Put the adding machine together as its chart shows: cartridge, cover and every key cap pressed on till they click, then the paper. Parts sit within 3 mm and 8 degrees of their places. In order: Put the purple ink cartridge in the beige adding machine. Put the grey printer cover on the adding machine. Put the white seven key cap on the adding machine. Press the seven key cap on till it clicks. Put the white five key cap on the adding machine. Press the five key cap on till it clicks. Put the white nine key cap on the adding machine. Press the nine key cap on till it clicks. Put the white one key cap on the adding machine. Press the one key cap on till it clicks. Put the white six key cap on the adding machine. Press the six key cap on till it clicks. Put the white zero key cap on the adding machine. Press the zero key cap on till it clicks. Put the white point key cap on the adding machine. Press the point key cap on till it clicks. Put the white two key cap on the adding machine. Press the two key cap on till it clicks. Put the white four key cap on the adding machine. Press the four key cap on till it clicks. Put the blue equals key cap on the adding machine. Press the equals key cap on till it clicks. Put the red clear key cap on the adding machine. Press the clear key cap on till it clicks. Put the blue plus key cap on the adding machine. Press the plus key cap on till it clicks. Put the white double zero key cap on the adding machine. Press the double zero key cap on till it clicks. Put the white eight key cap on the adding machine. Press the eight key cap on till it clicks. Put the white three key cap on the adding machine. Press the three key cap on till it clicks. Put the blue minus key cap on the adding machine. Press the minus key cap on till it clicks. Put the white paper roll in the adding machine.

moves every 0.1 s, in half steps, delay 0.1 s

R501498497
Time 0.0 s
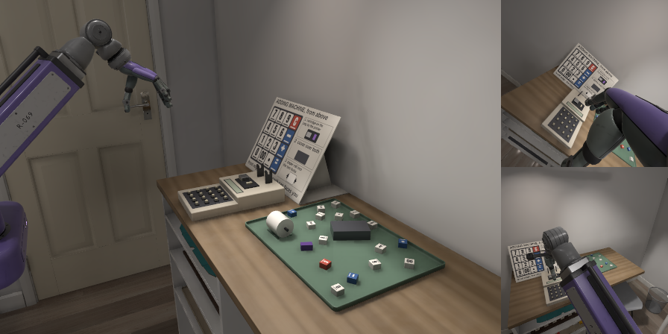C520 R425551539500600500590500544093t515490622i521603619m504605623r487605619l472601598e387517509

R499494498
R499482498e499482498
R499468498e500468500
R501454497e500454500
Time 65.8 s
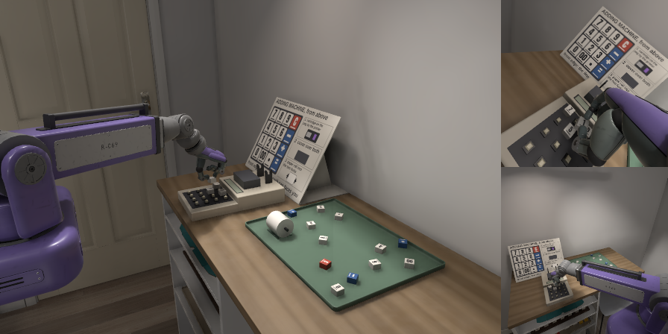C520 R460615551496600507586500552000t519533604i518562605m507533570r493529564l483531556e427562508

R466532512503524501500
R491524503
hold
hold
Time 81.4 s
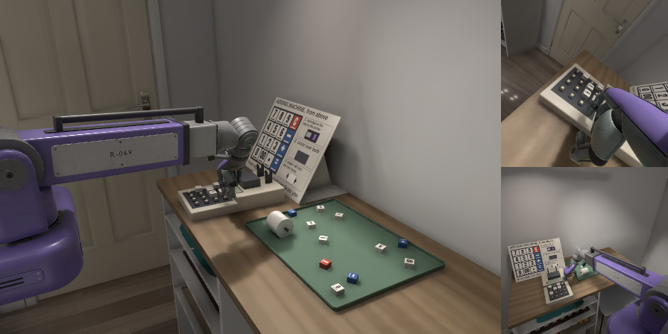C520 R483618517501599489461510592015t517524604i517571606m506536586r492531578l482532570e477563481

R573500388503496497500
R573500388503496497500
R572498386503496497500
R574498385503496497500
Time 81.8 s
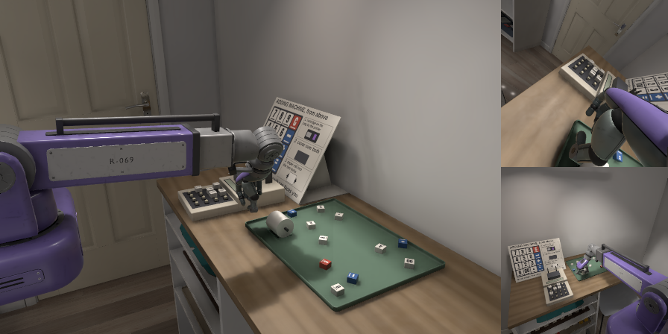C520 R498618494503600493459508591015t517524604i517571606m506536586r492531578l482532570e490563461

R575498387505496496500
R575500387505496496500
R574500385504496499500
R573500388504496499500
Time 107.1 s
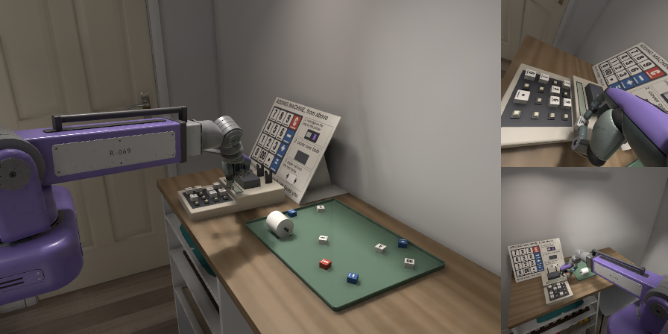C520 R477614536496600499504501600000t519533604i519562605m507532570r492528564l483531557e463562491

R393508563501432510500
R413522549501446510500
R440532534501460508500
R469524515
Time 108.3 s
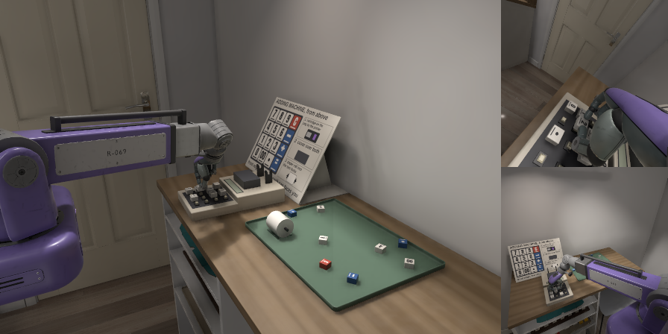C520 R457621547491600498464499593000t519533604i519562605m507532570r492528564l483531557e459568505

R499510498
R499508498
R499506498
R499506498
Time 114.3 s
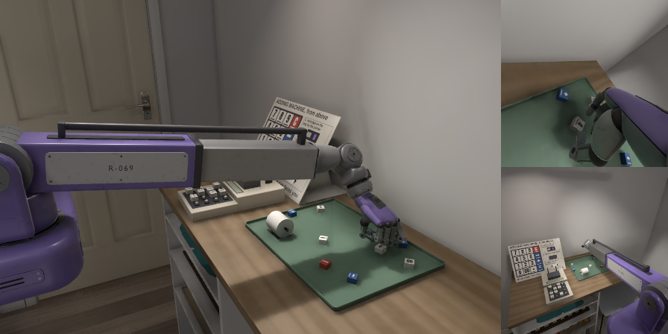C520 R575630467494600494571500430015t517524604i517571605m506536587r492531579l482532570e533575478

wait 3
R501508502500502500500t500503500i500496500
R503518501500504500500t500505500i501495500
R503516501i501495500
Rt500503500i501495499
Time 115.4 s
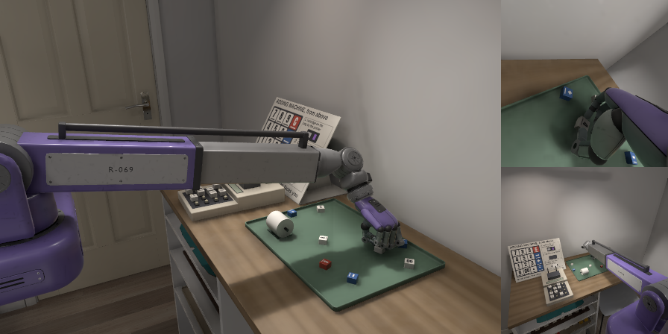C520 R576633467493600494570500428004t517530605i518562605m506536587r492531579l482532570e534578479

Rt501502498i501498498m500500498r500499497l500500499
Rt501503498i501497498m500498496r500499496l501499496
Rt500504499i500496499m500498496r500499496
R497496499i500496499m500498496r500499496l501499496
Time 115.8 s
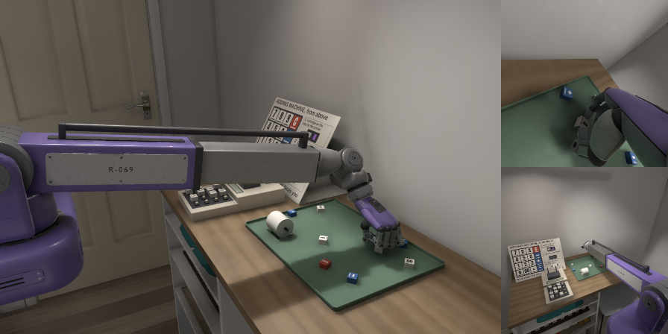C520 R576633467493600494570500428002t518531604i519562604m506535583r492530575l483532567e534578479

R497490499t500503499m500498496r500499496l501499496
R496482499500498500500t500503498i501496498m500499496r500499496
R481468511502488499500t500504498i501495498m501499496r500499496l501500497
R461454528501474497500t500504498i501494498m501499496r500499496l501500497
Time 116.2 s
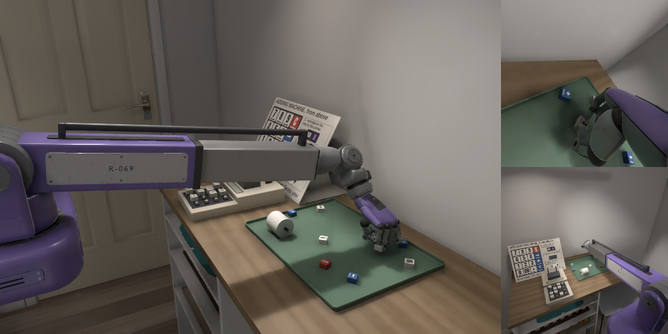C520 R575630468494600494572500431000t518532604i519561604m507533578r492529571l483531562e532575479

R431438552503454497500i501494497m500499496r500499496l501500497
R408432570504438499500m500499496r500499496l501500497
R396450579504430499500
R393474582506428498500t499504497m500500497r500500496l500500498
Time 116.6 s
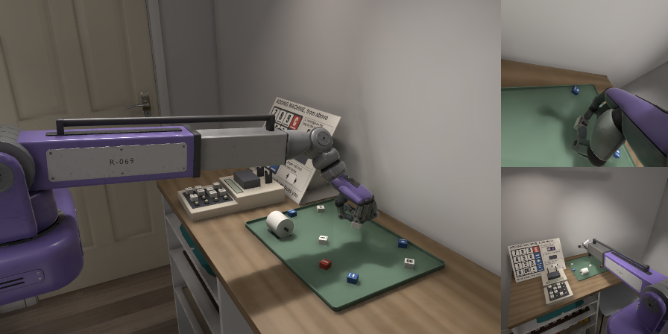C520 R555617484498600494596500470000t519532605i519561605m507532574r492528567l484531558e509565480

R392492580506426500500
R392498580506426500500
R395500581507428502500m500501498r500501498
R395500581508428504500
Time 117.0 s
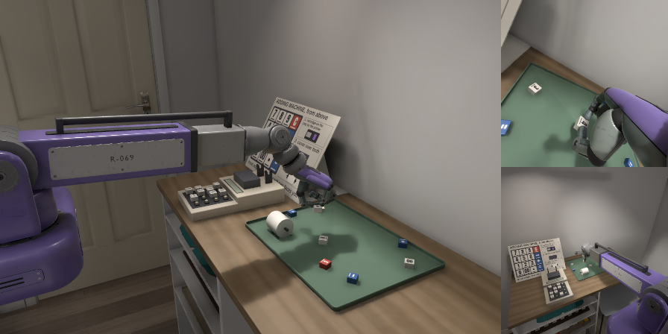C520 R536617499501600496599500516000t518532604i519562605m507532571r492528565l483531557e487564480

R395500581508426504500
R395498581508426504500
R395498581508426504500
R397498580506426506500
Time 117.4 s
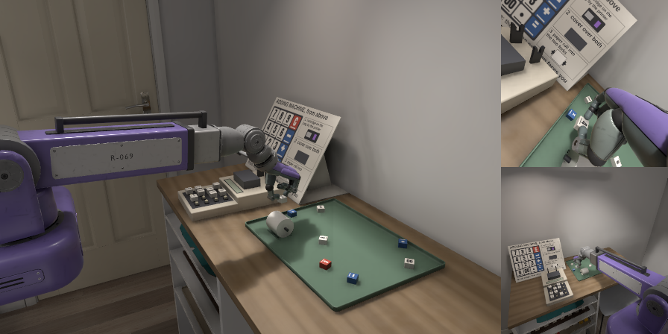C520 R514617516500600500578500563000t518533604i519562605m507533570r492529565l483531557e474564481

R397498580506426506500
R396498583506426506500
R396500583505426507500
R397500582503426508500
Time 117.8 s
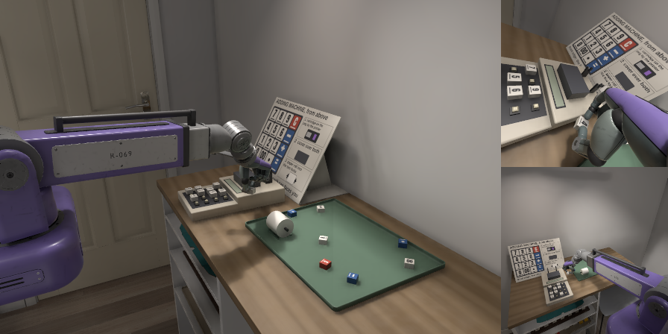C520 R492617533497600501535500594000t518533604i519562605m507533570r492529565l483531557e468564489

R396498583503426509500
R396498583503426509500
R402498579501430508500
R411500571500436506500
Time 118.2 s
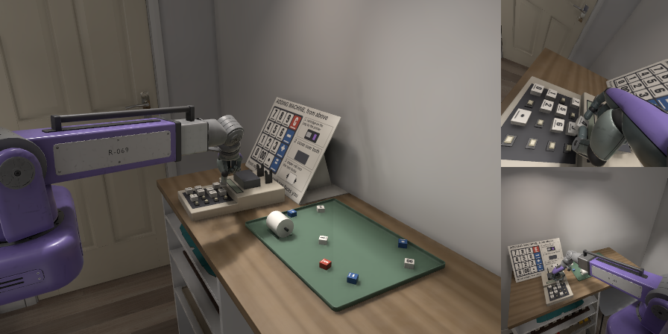C520 R471617550493600498485501599000t518533604i519562605m507533570r492529565l483531557e465564505

R436510552500454506500
R465518527502476506500
R486514509501490504500
hold
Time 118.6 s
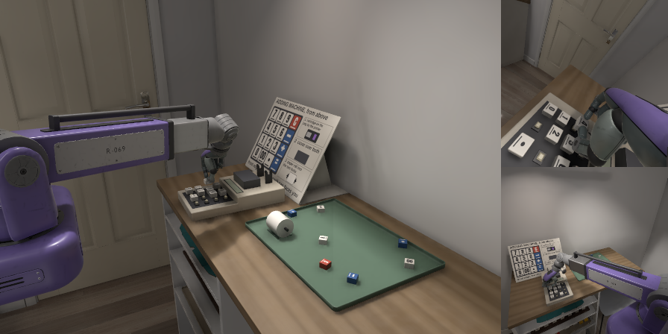C520 R461620557492600496463500593000t518533604i519562605m507533570r492529565l483531557e463567515

hold
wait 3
R501500497
hold
hold
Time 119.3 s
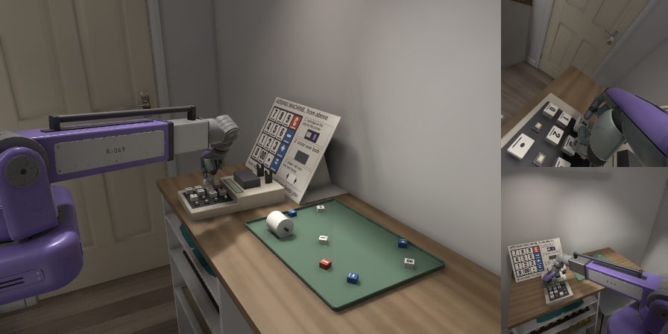C520 R461620557491600496463500593000t518533604i519562605m507533570r492529565l483531557e464567515

hold
R499502496503500497500
R497508497505502496500
R497512497503502497500
R499512498
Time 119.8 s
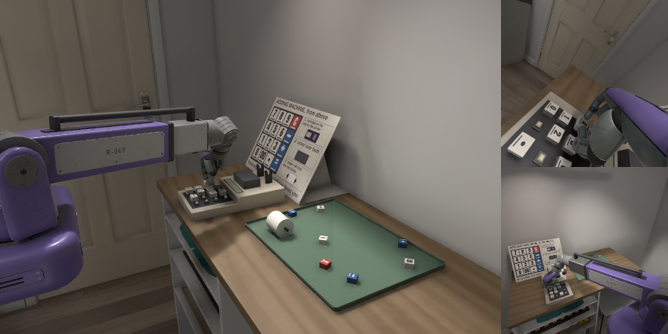C520 R461621557493600498463499593000t518533604i519562605m507533570r492529565l483531557e462569514

R499508498
R499504498
R499504498
R501506497
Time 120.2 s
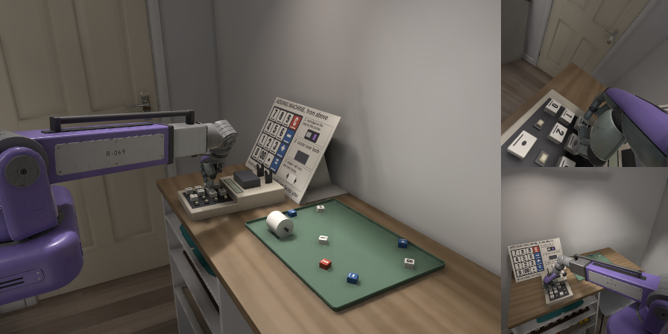C520 R461623557493600498463499593000t518533604i518562605m507533570r492529565l483531557e462570514

hold
R499500498
hold
hold
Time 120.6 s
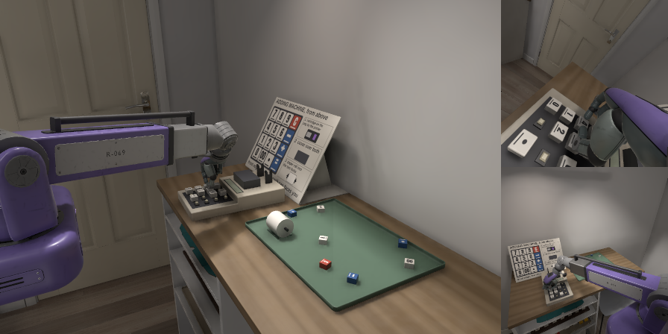C520 R461624557493600498463499593000t518533604i519562605m507533570r492529565l483531557e462570514

R499498498t499502499i500497499
R499496498t501500500i500501500r500500501
R499494498t500499500r500500501
Ri500501500r500500499
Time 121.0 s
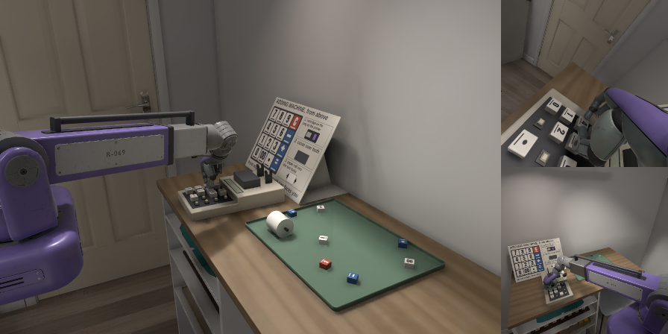C520 R461624557493600498463499593001t518532604i518562605m507533570r493529565l483531557e462570514

R501492497t500498500i500501500r500500499
R501488496t500497500i500503501m500500503r500500501l500500502
R502486489492500496500t500494501i499506500m500501508r500500505l500499505
R505488483485500493500t499493501i499508500m500502509r499502509l499501506
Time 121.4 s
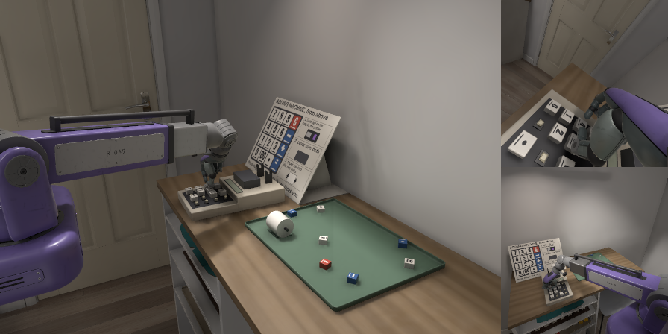C520 R462622556495600495463503593008t518527605i518567605m507533576r493529569l483530560e462568514

R506492481480498492500t499495500m499503509l500501505
R506500481481498494500t499498499m499502508r499502507l500502507
R504516486488498496500m500501506l500501507
R502530493m500501504r500501503l500501506
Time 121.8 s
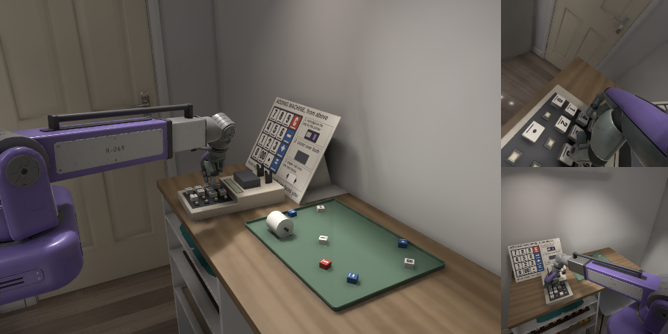C520 R463623552499599485463514592014t517524604i518571605m506535584r491531576l482532567e462566516

R501524496l500501502
R501518496l500501502
Ri499502505m500500501
R502514493497500499500
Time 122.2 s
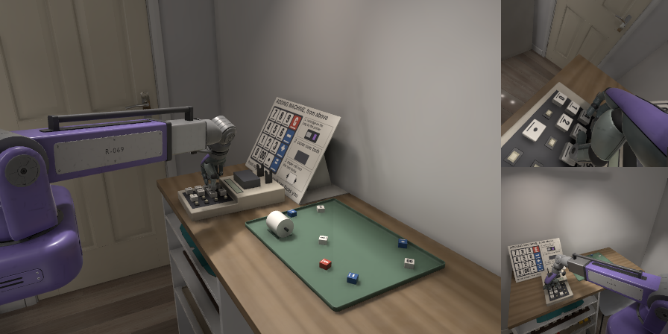C520 R462624553498599485463513592013t517524604i518569601m506536586r492532578l482533570e462568517

Ri498503506l500500501
R502504493i498504507
R502486493
R504470492497502499500i498504506
R508456493499504498500i499503503
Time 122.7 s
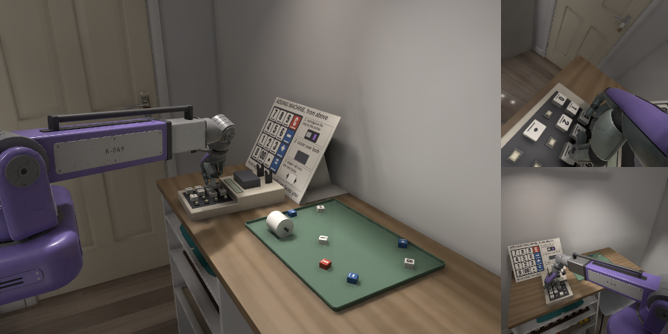C520 R463622552499599485463514592015t517524604i517572608m506536587r492532578l482532570e462565516

R528454484501516497500i500499498
R560462466505538496500i501498497
R589474450507556495500i501498497
R604486440508568493500
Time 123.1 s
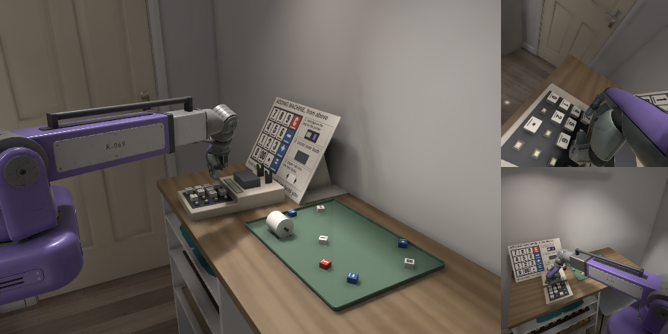C520 R472614548498599487481512597015t517524604i517572607m506536587r492532578l482532570e466559507

R612496438507572491500
R614500437505574490500
R616506436504576488500
R616518436502574489500
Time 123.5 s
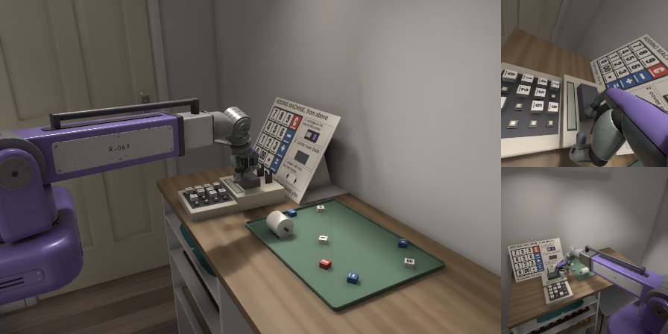C520 R495613536498600493533508594015t517524604i517571606m506536587r492532578l482532570e472559494

R614538437502574487500
R616564436499574485500
R598572447498564488500
R573560460499548490500
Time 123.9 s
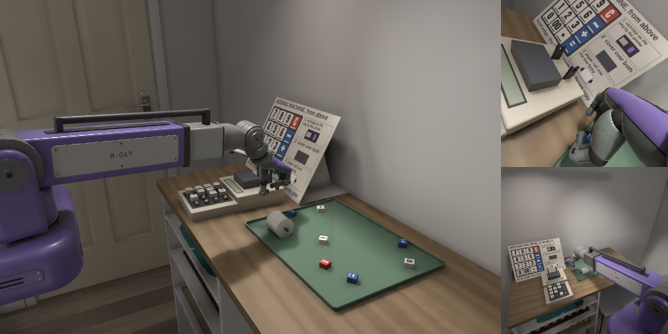C520 R519623523501600494576503565015t517524604i517571606m506536587r492532578l482532570e480570490

R544538474497530492500
R517516488
R503504497499504496500
hold
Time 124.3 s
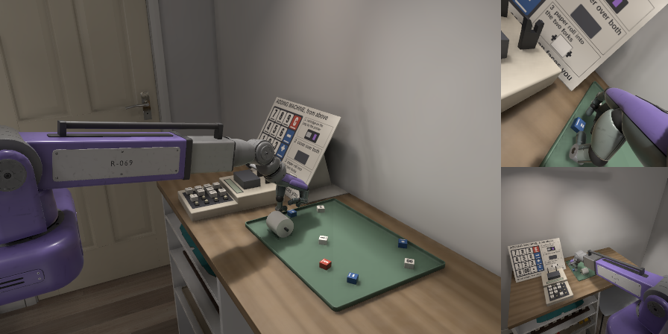C520 R527630519504600493586501550015t517524604i517571606m506536587r492532578l482532570e482574491

hold
R499510498t500501500i500498500
R501520497t500505500i500495499
R502516499i500495499
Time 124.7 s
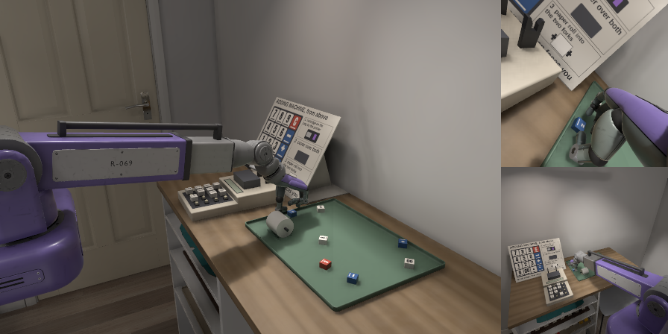C520 R527631519504600492587500550014t517524604i517570606m506536587r492532578l482532570e482576491

Ri501495499
Rt501502500i501495500
Rt501502500i501495500
Rt500502500i500495500
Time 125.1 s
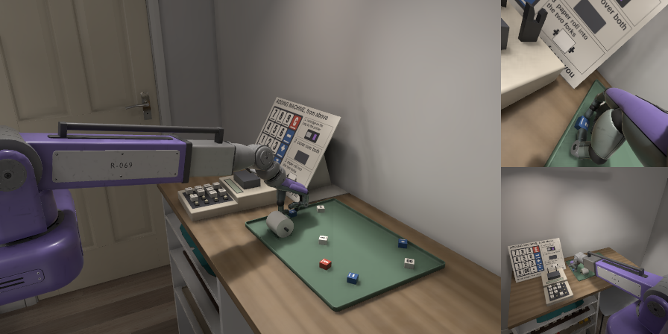C520 R527633519504600492587500550005t518529604i518564605m506536587r492532578l482532570e482577491

Rt500503500i500498499
Rt500501499i500498498m500500499
Rt500503498i501496497m500499496r500499496l501499497
Rm500498496l501499496
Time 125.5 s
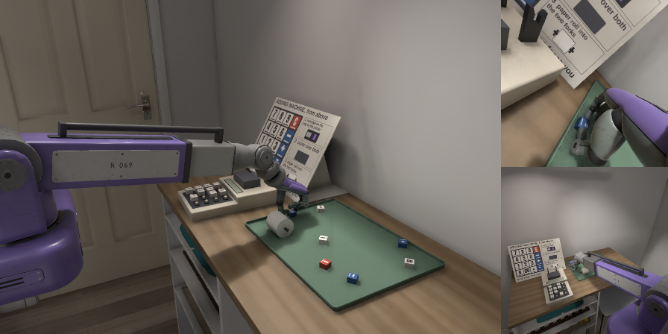C520 R527633519505600492587500550003t518530604i518562604m506536585r492532578l482532570e482577491

Rt500504498i501495498m500498496r500499496
R499492498m500498496r500499496l501499496
R499482498m500498496r500499496l501499496
R497468497m500499496r500499496
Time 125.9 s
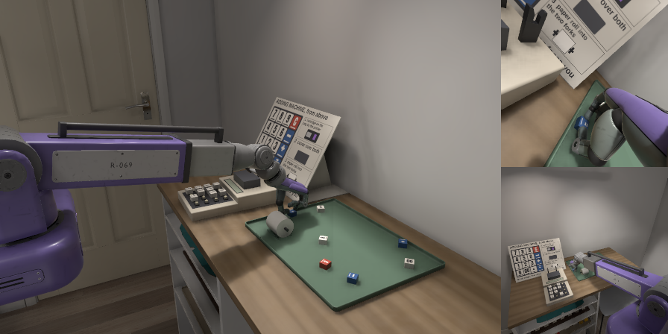C520 R527632519505600492587500550001t518532604i519562604m507534581r492530573l483531565e482576491

R491454499501496502500t500503498i501494498m500499496r500499496l501500497
R465440502503480501500m500499496r500499496l501500497
R434432506505462502500i501494497m500499496r500499496l501500497
R402450511506444504500m500499496r500499496l501500497
